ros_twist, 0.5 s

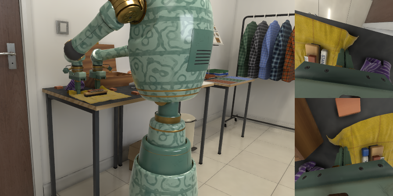R 552 7 814, 1 1 -100, -100 -1 -1, 2. L 551 146 816, 1 -1 -100, 100 0 1, 2. Base. Camera -625 868 1094, 64 -73 -22, -75 -67 4

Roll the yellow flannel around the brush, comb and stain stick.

right_twist: {linear: {x: -0.022, y: 0.000, z: 0.040}, angular: {x: -0.01, y: -0.37, z: 0.00}}
right_gripper: {position: 0.003}
left_twist: {linear: {x: -0.021, y: -0.001, z: 0.038}, angular: {x: 0.01, y: -0.37, z: 0.00}}
left_gripper: {position: 0.003}
cmd_vel: {linear: {x: 0.000, y: 0.000}, angular: {z: 0.000}}
